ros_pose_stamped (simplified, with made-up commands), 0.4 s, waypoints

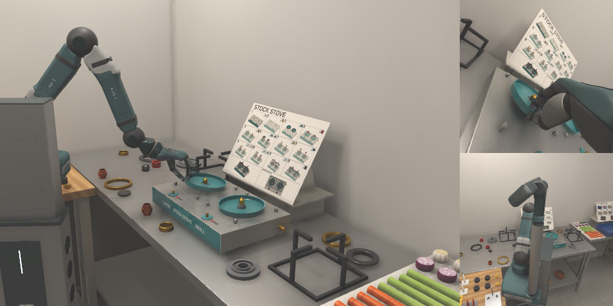R 85 -520 116, 0 -33 -94, 2 -94 33, 0, tips 15 40 123, 23 54 125, 7 55 125. Base. Camera -1528 -564 695, 95 -7 -29, -7 -100 1
pose: {position: {x: 0.0847, y: -0.5203, z: 0.1162}, orientation: {x: 0.986, y: 0.010, z: 0.001, w: 0.167}}
gripper: {position: 0.0000}
thumb: {thumb_x: 0.0148, thumb_y: 0.0396, thumb_z: 0.1233}
index: {index_x: 0.0233, index_y: 0.0536, index_z: 0.1248}
middle: {middle_x: 0.0070, middle_y: 0.0547, middle_z: 0.1254}
base: {forward: 0.0000, left: 0.0000, turn_left: 0.000}

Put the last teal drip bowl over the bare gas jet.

pose: {position: {x: 0.0846, y: -0.5197, z: 0.1033}, orientation: {x: 0.986, y: 0.015, z: 0.003, w: 0.165}}
thumb: {thumb_x: 0.0161, thumb_y: 0.0533, thumb_z: 0.1178}
index: {index_x: 0.0218, index_y: 0.0463, index_z: 0.1224}
middle: {middle_x: 0.0055, middle_y: 0.0451, middle_z: 0.1204}
base: {forward: 0.0000, left: 0.0000, turn_left: -0.001}
